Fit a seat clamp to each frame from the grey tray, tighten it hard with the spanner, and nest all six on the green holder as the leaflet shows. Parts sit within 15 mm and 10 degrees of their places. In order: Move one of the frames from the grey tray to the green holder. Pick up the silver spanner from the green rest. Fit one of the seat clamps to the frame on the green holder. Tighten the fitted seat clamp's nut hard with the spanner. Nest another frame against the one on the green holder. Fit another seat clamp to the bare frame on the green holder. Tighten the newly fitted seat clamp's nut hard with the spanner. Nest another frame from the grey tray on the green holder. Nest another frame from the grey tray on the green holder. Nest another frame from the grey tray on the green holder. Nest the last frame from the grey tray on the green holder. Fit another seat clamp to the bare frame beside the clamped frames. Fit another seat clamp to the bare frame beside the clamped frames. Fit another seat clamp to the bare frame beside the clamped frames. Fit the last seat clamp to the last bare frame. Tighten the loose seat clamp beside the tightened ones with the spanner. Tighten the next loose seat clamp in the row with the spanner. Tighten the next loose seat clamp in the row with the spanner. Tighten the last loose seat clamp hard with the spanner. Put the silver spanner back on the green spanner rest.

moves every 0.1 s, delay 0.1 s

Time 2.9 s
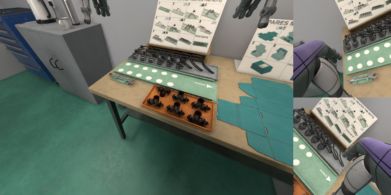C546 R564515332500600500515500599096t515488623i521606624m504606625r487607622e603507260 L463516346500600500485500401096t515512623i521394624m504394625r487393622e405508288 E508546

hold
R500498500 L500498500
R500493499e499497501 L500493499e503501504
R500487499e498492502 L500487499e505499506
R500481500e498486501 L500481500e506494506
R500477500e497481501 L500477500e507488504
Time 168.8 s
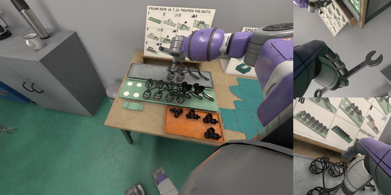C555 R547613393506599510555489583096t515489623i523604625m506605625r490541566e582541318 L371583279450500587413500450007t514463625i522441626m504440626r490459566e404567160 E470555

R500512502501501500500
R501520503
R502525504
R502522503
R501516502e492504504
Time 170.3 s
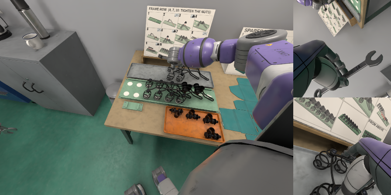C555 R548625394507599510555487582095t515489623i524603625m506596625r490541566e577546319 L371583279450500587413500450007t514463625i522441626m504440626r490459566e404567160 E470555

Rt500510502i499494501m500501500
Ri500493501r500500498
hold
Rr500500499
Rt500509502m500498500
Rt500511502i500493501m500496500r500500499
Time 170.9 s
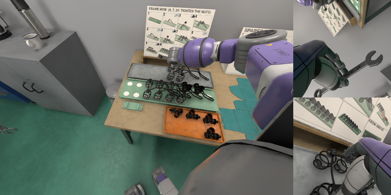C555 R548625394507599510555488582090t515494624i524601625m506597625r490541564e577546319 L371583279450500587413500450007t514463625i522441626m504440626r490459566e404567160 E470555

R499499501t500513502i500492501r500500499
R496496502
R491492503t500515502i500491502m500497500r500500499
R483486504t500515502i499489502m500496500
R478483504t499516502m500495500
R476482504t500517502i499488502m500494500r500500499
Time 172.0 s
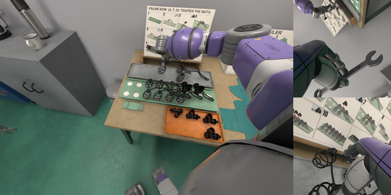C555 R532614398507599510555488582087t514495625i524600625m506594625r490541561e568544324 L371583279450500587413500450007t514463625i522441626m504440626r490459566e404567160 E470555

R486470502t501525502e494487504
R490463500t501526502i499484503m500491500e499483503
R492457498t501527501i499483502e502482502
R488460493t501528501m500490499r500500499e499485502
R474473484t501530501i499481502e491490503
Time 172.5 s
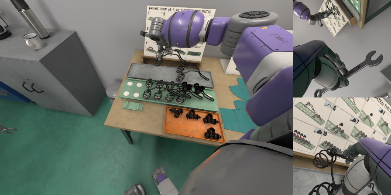C555 R524595398507599511555487582086t514496625i524600625m506594626r490542560e565537325 L371583279450500587413500450007t514463625i522441626m504440626r490459566e404567160 E470555

R460490476e481497505
R452499472t502532501m500490500e473501507
R453500471t502533501i499480503m500489500e471502506
R453499471t502535500i499479502e468502505
R453499471t502536500m500487499r500500499e466502504
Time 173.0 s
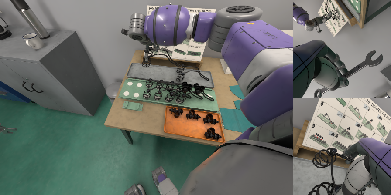C555 R503591385507599511555487582085t515496625i524600625m506593626r490542560e556535328 L371583279450500587413500450007t514463625i522441626m504440626r490459566e404567160 E470555

R453500471e465503502
R453499471t502538499i498478502m500487499e461503501
R453499471t503540499i498477502m499486499e460502498
R454500472e459503496
R459504475t503542498i499476502m500485499r500501499e463505494
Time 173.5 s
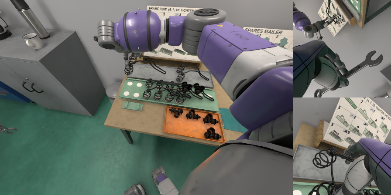C555 R478591370507599511555487582085t515496625i524599625m506592625r490542559e537537329 L371583279450500587413500450007t514463625i522441626m504440626r490459566e404567160 E470555

R466510479e468508493
R481512487t502544498i499474502m500485499e481507495
R493512494t502545498m499484499
R500508499t503546497i498473502
Rt503548496m500483498
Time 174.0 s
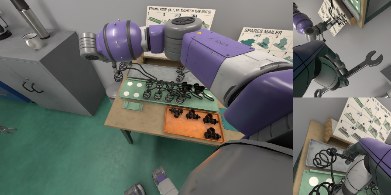C555 R467596363507599510555487582084t515496625i524599625m506592626r490543558e523541326 L371583279450500587413500450007t514463625i522441626m504440626r490459566e404567160 E470555

Rt503549496i498471501r500500499
R500499500
R500500500t503551495i498470501m500482498
R500503498498500500500
R499508497496500499500t504553494i498469501m500482498
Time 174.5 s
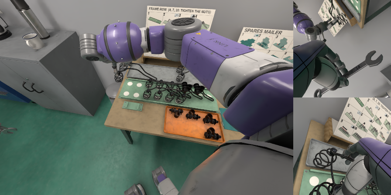C555 R467597363507599510555488582083t515497625i524599625m506591625r490543557e523541326 L371583279450500587413500450007t514463625i522441626m504440626r490459566e404567160 E470555

R500517498t504554493i498468501m500481498
R501526499t505555493r500501499
R507530498
R513528497
R520523497e517509502
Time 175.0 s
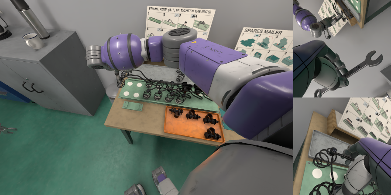C555 R468607362508599506555490583083t515497625i524599625m506590626r490543556e523547325 L371583279450500587413500450007t514463625i522441626m504440626r490459566e404567160 E470555

R525520496e522506503
R528517495e525505503
R528516494
R528517494
R526516496
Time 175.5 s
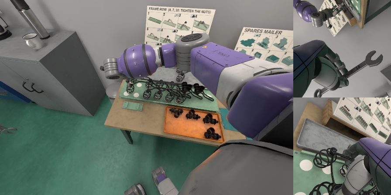C555 R481619359507599507555490583083t515497625i524599625m506590626r490543556e534551326 L371583279450500587413500450007t514463625i522441626m504440626r490459566e404567160 E470555

R520513497
R513509498
R506504498
hold
R500499500
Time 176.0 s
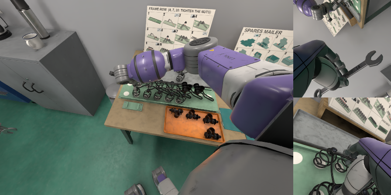C555 R489625358507599507555490583083t515497625i524599625m506590626r490543556e542554326 L371583279450500587413500450007t514463625i522441626m504440626r490459566e404567160 E470555

hold
R500500500t503541498i498475502m499487499
Rt501514502i499492502m500495500
Rt500499500i500501500m500500501
Rt500499500m500501500
Rt500499500i500501500m500501499
Ri500502500m500502499
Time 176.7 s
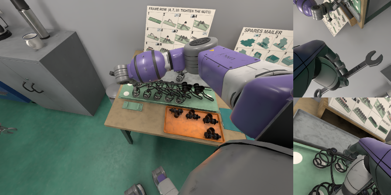C555 R489625358507600507555490583087t515494624i524601625m506592626r490543556e542554326 L371583279450500587413500450007t514463625i522441626m504440626r490459566e404567160 E470555

Rt500497500i500504500m500506500r500499501
Rt500495499i500504499m500515500r500498505
Rt500495498m500515499r500499505
Rt500496499i499500500m500507499r500499505
Rt500499500r500499505
Rt500501500m500497500r500499504
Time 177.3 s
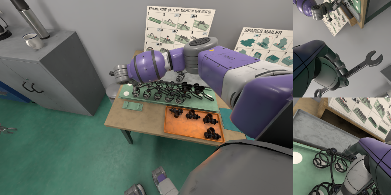C555 R489625358508599507555490583096t515487623i524606624m506608625r490542561e542554326 L371583279450500587413500450007t514463625i522441626m504440626r490459566e404567160 E470555

Rt500502501r500499503
hold
Rt500502501
Rr500500501
R500499500
R500494500
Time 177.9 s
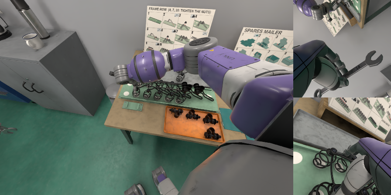C555 R489625358508599507555490583096t515489623i523605624m506605625r490540566e542554326 L371583279450500587413500450007t514463625i522441626m504440626r490459566e404567160 E470555

R499487500
R498476499e502487504
R499467499e504482505
R509465503e514481504
R522470509e525483502
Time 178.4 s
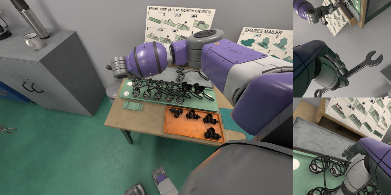C555 R489613358508599507555490583096t515489623i523605624m506605625r490540566e543549327 L371583279450500587413500450007t514463625i522441626m504440626r490459566e404567160 E470555

R536482515500500500500e536486500
R545492520e542489496
R548497521e543492493
R549497521501500500500e542492490
R550500521e541494488
